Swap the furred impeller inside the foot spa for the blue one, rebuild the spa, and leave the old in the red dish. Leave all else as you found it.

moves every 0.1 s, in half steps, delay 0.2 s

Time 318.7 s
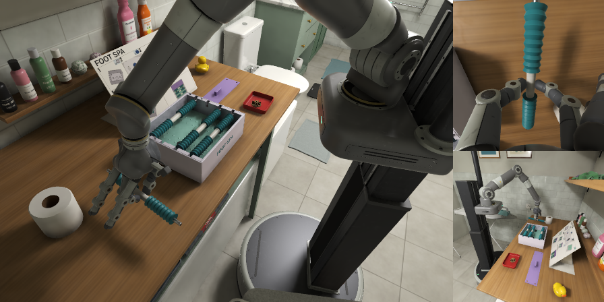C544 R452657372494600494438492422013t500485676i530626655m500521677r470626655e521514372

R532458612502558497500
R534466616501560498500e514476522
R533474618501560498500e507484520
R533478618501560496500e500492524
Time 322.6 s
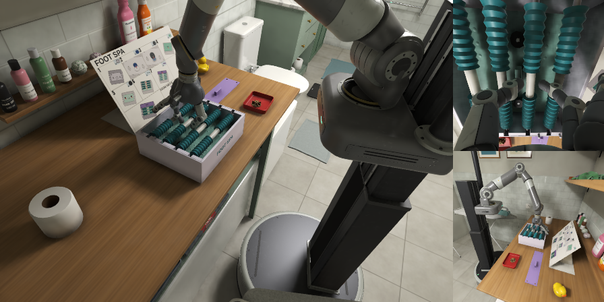C544 R474657451497600502413496549028t500479676i530626655m500531678r470626655e515513397

R501450498e522472486
R500470500e512484494
Re502496497
hold
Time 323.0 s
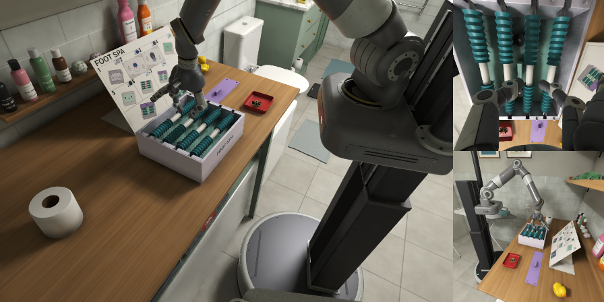C544 R474646451496600502413496549028t500479676i530626655m500531678r470626655e520507394

hold
Rr500500501
Rt500490504i500495505m500509503r500495505
Rt500467507i500484513m500527505r500483513
Rt500443504i500472519m500541503r500476517
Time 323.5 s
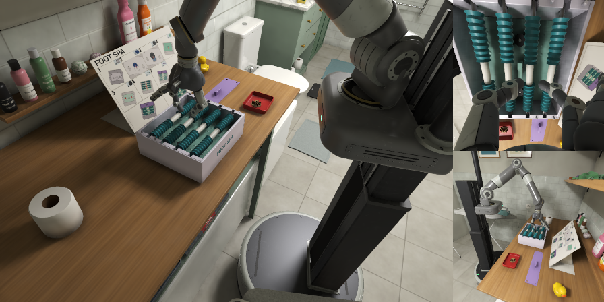C544 R474646451497600502413496549029t500479676i530626655m500531678r470627655e520507394

Rt500440498i500472518m500548499r500470518
Rt500453493i500479511m500537495r500478512
Rt500475493i500488506
Rt500487495
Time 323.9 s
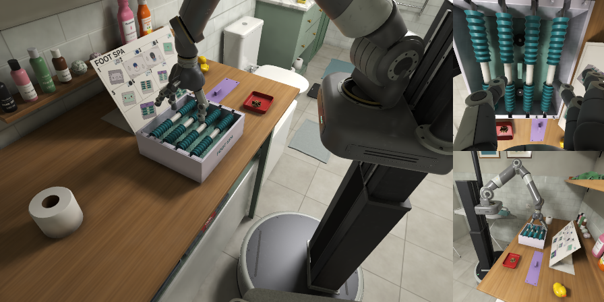C544 R474646451497600502413496549111t500434683i530603672m500569683r470605671e520507394

Rt500493497i500497501
R500498503t500500498i500494500m500497499r500495500
R501486506t500510499i500487500m500489500r500487500
R504476515t500511500m500489500
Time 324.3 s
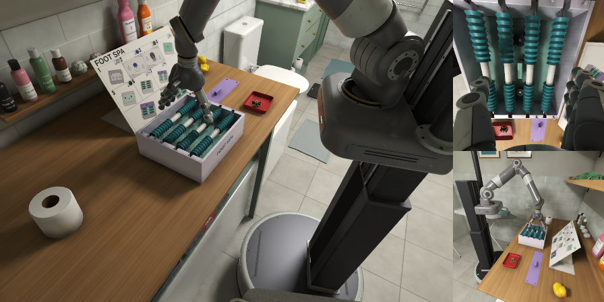C544 R474646451497600502413496549152t500409677i530591678m500590678r470591678e520507394

R510476534t500511500i500489500m500489500r500489500
R516480556t500508500i500489500m500489500r500489500
R521490577t500507500i500489500m500489500r500489500
R525498588t500506500i500489500m500489500r500489500
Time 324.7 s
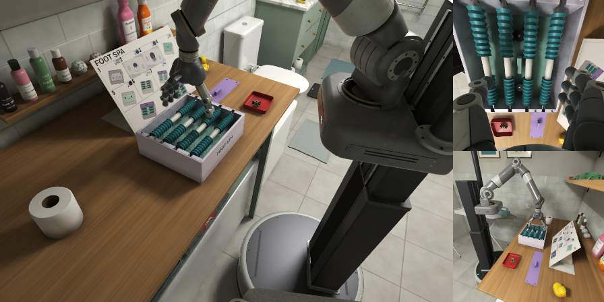C544 R476642455497600502413496549135t500419676i530578678m500578679r470578678e521505396

R527506592498500499500t500506500i500489500m500489500r500489500e488516558
R527510592t500507500i500489500m500489500r500489500
R526512590t500508499i500488500m500489500r500489500
R527514592t500509499i500488500m500489500r500488500
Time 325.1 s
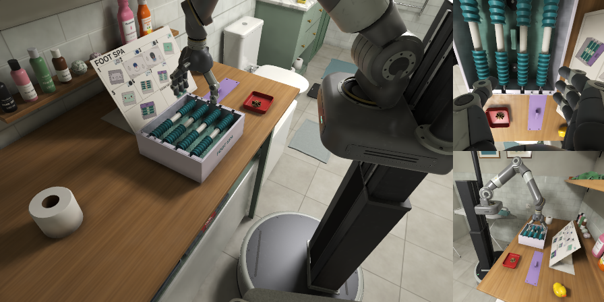C544 R482642476497600501413497549112t500427677i530563678m500563678r470563678e519508412

R527518592t500509499i500488500m500489500r500488500
R526520590t500510500i500488500m500489500r500488500
R524522589500500500500t500510500i500488500m500488500r500488500e491538563
R527526589t500511500i500488500m500488500r500488500
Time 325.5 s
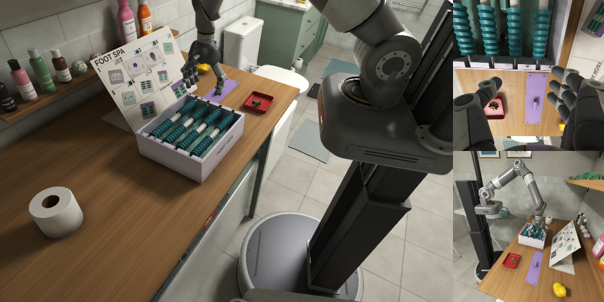C544 R487645494497600501413497549093t500436676i530551678m500552678r470551678e518512424

R525530588t500511500i500488500m500488500r500488500
R525532588t500511500i500488500m500487500r500488500
R525534588t500512500i500487500m500487500r500487500
R523538581t500512500i500494500m500489500r500494500
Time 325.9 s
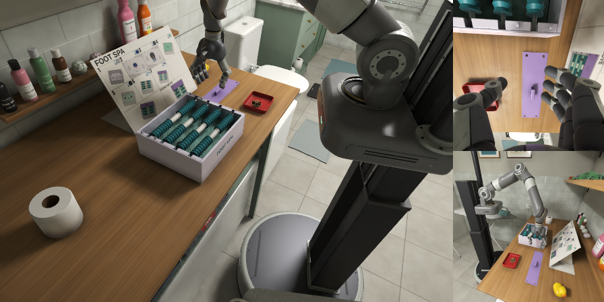C544 R492651514498600500413498549068t500447676i530537678m500538679r470538678e517521439

R520544571503500500500t500512500i500494500m500494500r500494500
R518548560t500512500m500496500r500496500
R512544538t500512500
R504534518r500499500e499532519
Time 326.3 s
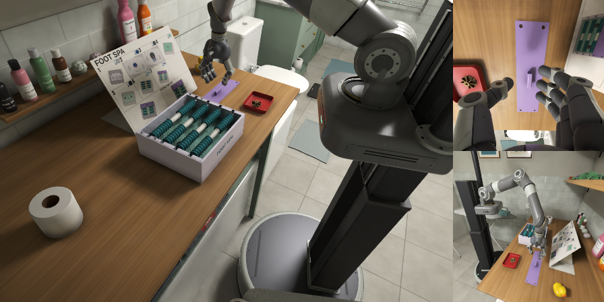C544 R498660532499600500413499549043t500459676i530527678m500525679r470527678e519532454

R499518504t500503499i500497499m500498499r500497499e495518504
R500506500t500503500i500499500m500500499r500499500
R500500500500500500500t500503499i500498499m500499499r500498499
Rt500509498i500496499m500497499r500496499
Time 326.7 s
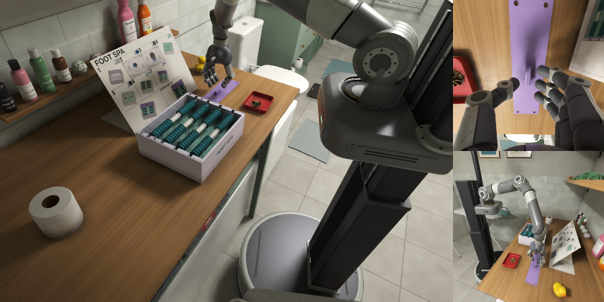C544 R499667537498600501413498549030t500470676i530524678m500523678r470524678e519540459

Rt500503500i500501500m500501500r500501500
R501504498t500503499i500499500m500499500r500499500
R501522498t500499501i500503501m500502501r500503501
R500540500
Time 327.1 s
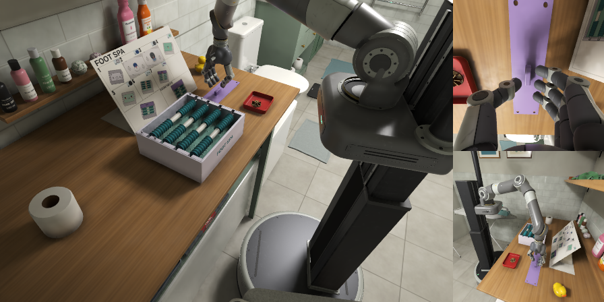C544 R499667538499600501413498549023t500475675i530521677m500521677r470521677e519540459

R500542500
R500532500
R500516500
hold
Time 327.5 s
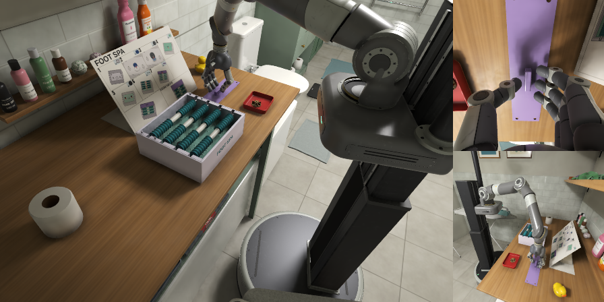C544 R499675537499600500413499549026t500474676i530523678m500523678r470523678e519546461

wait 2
Rt500505500i500495500m500495500r500495500
hold
Ri500495500m500495500r500494500
Rt500505500i500494500m500495500r500494500
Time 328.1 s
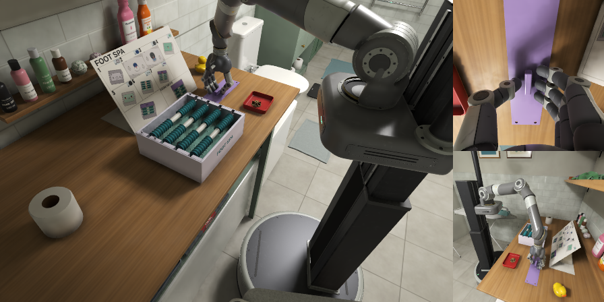C544 R499676537498600501413498549022t500476676i530522678m500521678r470522678e519546462

Rt500504500i500495500m500495500r500495500
Rt500504500i500494500m500495500r500494500
Rt500499500i500494500m500494500r500494500
Rt500499500i500494500m500500499r500494500
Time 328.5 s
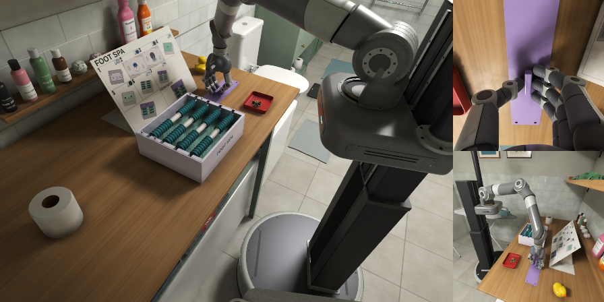C544 R499676537498600501413498549012t500480676i530516678m500516678r470515678e519546462

Rt500501499i500499499m500498499r500499499
Rt500509497i500498498m500497498r500498498
Rt500516494i500495497m500492497r500496497
Rt500519493i500492497m500490497r500492497
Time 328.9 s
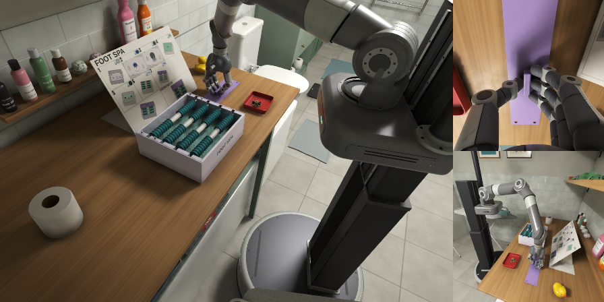C544 R499676537498600501413498549012t500479676i530512679m500514678r470512678e519546462

hold
Ri500491497m500490496
Rm500489496
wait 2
R501476498
R501448498
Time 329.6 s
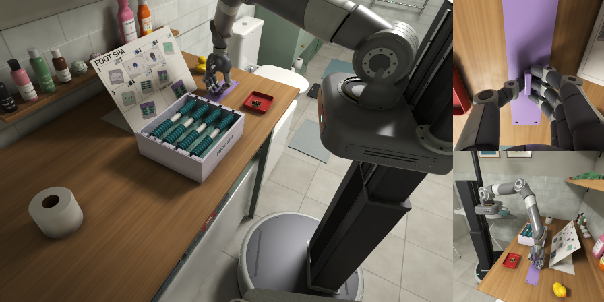C544 R499676537498600501413498549009t500482676i530512678m500514678r470511678e519546462

R500416497
R496396492e504434468
R487392473e500430453
R475402450e498430439
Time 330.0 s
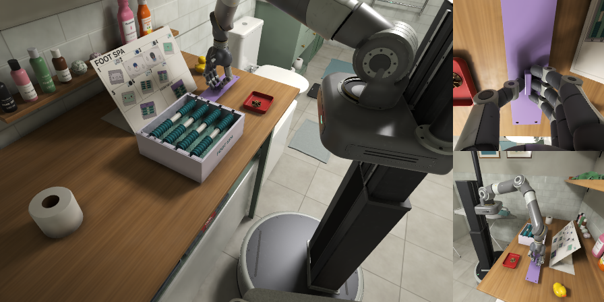C544 R499666537498600501413498549009t500482676i530512678m500514678r470512678e520538459

R464418427e495436429
R457434409e492442420
R451452397e492452415
R447464392e492462415
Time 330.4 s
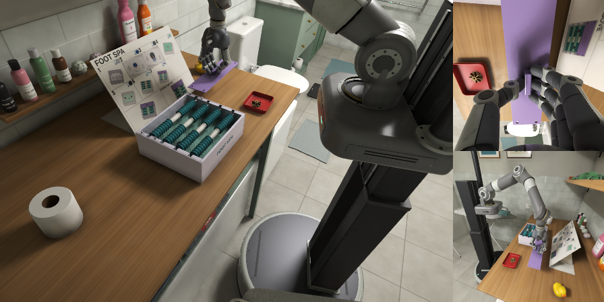C544 R493643524498600501413497549009t500482675i530512678m500514678r470512678e519519441

R445476388e494470416
R445484388e495478419
R447492390500502500500e495484422
R447500390e494490426
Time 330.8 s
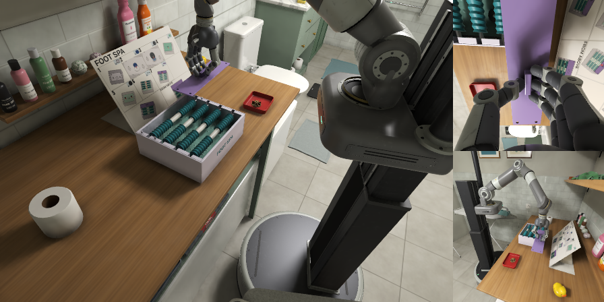C544 R483636503498600501413498549009t500482675i530512678m500514678r470512678e518513427

R445508388497500500500e493500431
R447516392
R451526400
R456536411
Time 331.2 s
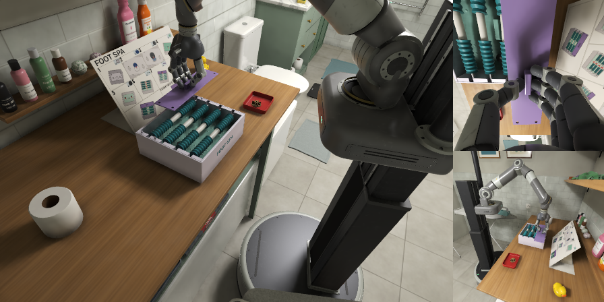C544 R471636479498600501413497549009t500482675i530512678m500514678r470512678e517510410

R470540439
R487538471
R497522490
hold
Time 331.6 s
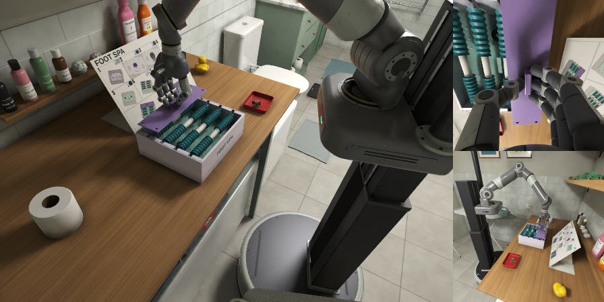C544 R461644459498600501413498549009t500482675i530512678m500514678r470512678e514515399

R500498500
hold
R499500502
R502504501502502501500
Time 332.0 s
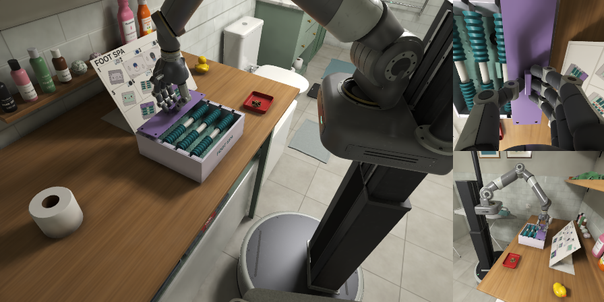C544 R461646458498600500413498549009t500482675i530512678m500514678r470512678e513516399

R502508501503504502500
R500510500t500516493i500492497m500488495
R500510500500502503500
R500510500
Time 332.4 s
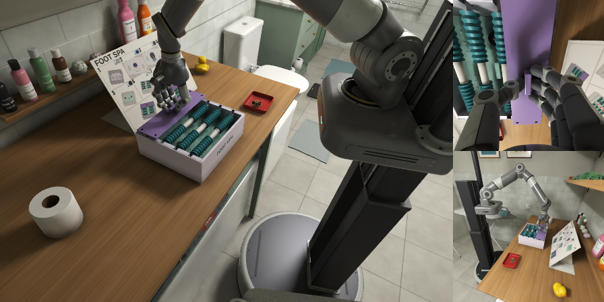C544 R461647458497600502414497551009t500482675i530512678m500514678r470512678e513516399

R500510500
R500510500
hold
hold
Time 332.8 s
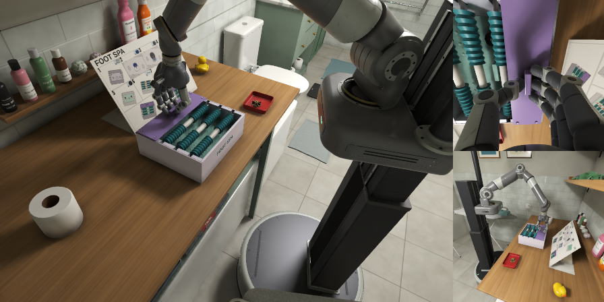C544 R461650458496600502414495552009t500482675i530512678m500514678r470512678e512517399

Rt500510496i500495498m500492497r500495498
Rt500502499i500499499m500498499r500499499
Rt500499500i500501500m500501500r500501500
Rt500498500i500502500m500502500r500502500
Rt500497500i500503500m500503500r500504500
Rt500495500i500507500m500506500r500507500
Rt500491500i500511500m500509500r500513500
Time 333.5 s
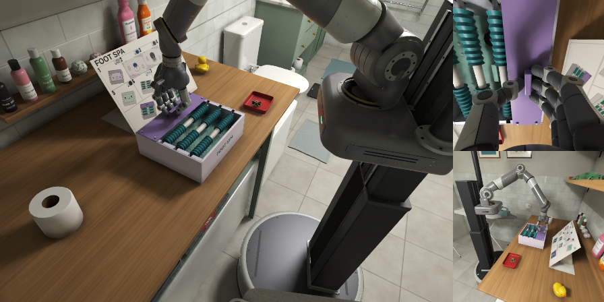C544 R461650459496600502414495551013t500480676i530514678m500516678r470513678e512517400

Rt500494500i500509500m500507500r500510500
R500500500t500497500r500506500
hold
hold
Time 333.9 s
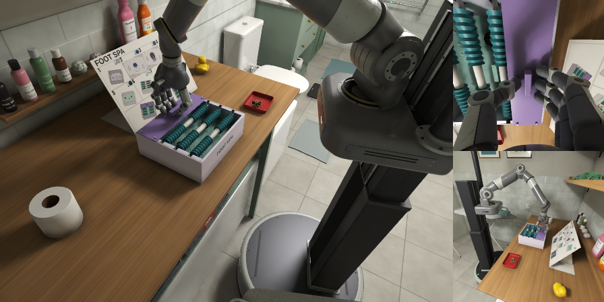C544 R461651458496600502414495551027t500473676i530524678m500524678r470524678e512517400

hold
R500476500t500494500i500506500m500506500r500506500e507490488
R501452498t500483500i500514500m500515500r500514500
R511448495t500477500i500522500m500522500r500522500
R525456493t500473500i500526500m500526500r500526500
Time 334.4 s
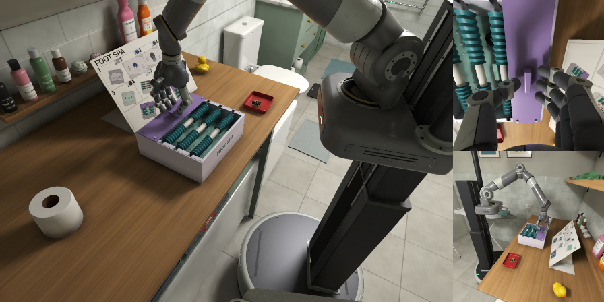C544 R461645458496600502414495551037t500469676i530530678m500529678r470530678e514515398

R549452484t500481500
R574448473
R589450466
R588460468e564442473
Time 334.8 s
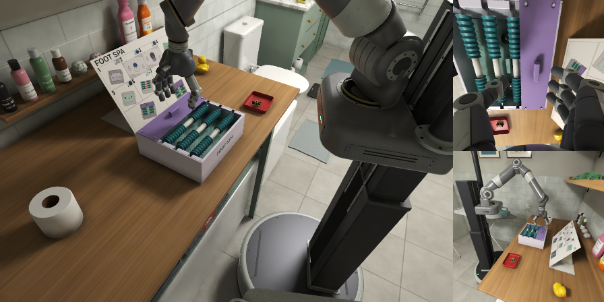C544 R471635455495600502414495551086t500445676i530554678m500554679r470554678e524503394

R565480476e544464480
R539498484
R518504493
hold
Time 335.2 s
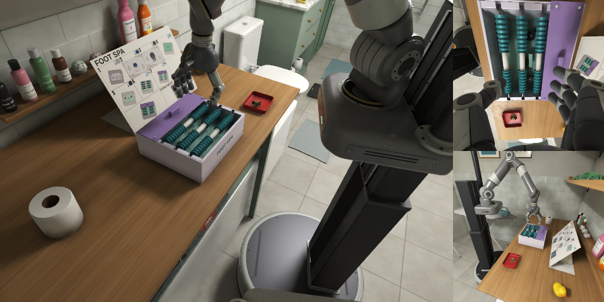C544 R485629449495600502414494551089t500443676i530555678m500555678r470555678e534494391

R502500501
hold
hold
hold
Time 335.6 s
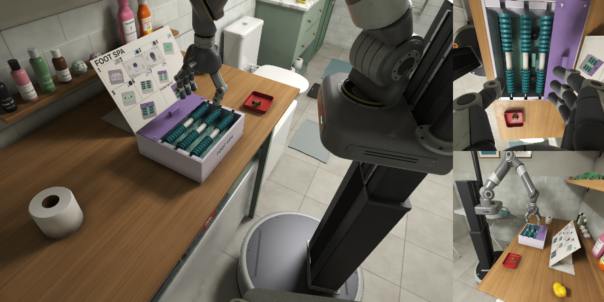C544 R487629449496600502414495551089t500443676i530555678m500555678r470555678e535493391

hold
hold
hold
hold
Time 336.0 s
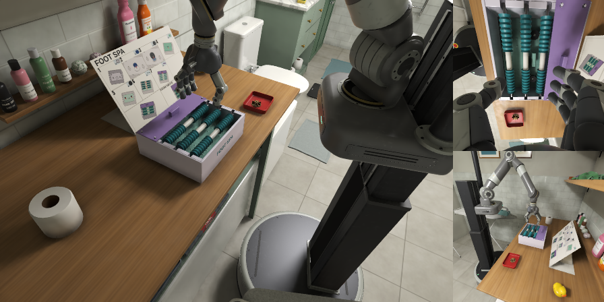C544 R487630449496600502414495551089t500443676i530555678m500555678r470555678e534493391

hold
hold
hold
hold
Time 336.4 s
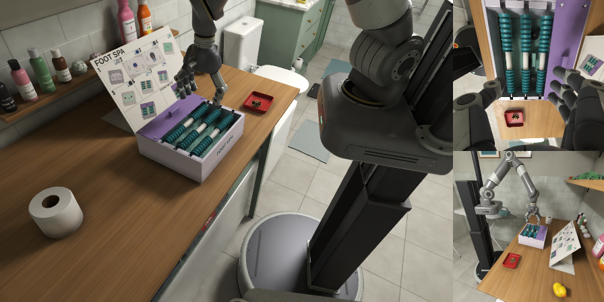C544 R487630449496600502414495551089t500443676i530555678m500555678r470555678e534493391

done
